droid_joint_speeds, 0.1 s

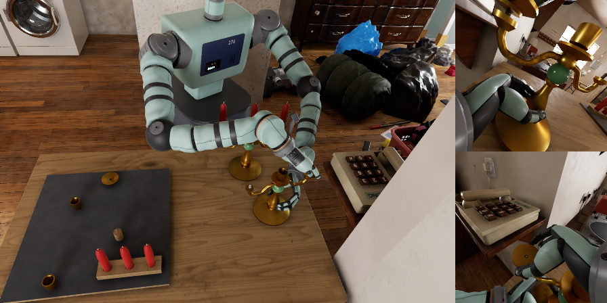R joints 65 42 -45 93 68 -69 99, 615 -55 169, 8 61 -79, 99 -15 -1, 33, tips 12 8 105, 13 69 105, 5 38 53. L joints 69 18 -79 55 31 13 113, 585 -138 51, -14 -95 -26, -99 15 1, 32, tips 13 -15 105, 18 -59 105, 4 -60 105. Torso joints 260. Base. Camera 884 -623 790, -53 47 -71, 61 79 7

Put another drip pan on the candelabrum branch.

[-0.05, -0.02, -0.01, 0.00, -0.06, 0.05, -0.01, 0.78, 0.000, 0.000, 0.000, 0.000, 0.000, 0.000, 0.000, 0.000, 0.000, 0.00, 0.00, 0.00, 0.00, 0.00, 0.00, 0.00, 0.79, 0.000, 0.000, 0.000, 0.000, 0.000, 0.000, 0.000, 0.000, 0.000, 0.000, 0.000, 0.000, 0.00]
